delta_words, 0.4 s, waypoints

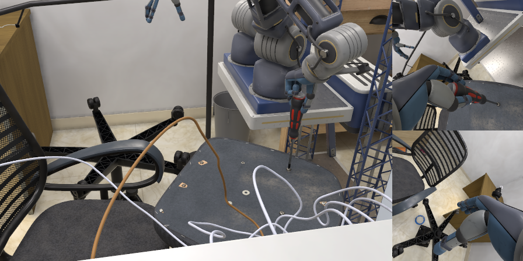R -89 337 1220, 0 100 0, -98 0 -18, 81, tips 13 -10 103, 18 89 104, 3 90 105, -11 90 102. L 245 439 857, -2 100 4, 36 5 -93, 21, tips 14 -20 104, 21 -52 105, 7 -55 105, -8 -36 47. Camera 1289, 0 51 86, 100 -1 0

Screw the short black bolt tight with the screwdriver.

R right 0 tipaway 0 L up 1 near 1 cw 17 close 15t500478493i499502499m498517492r500500500
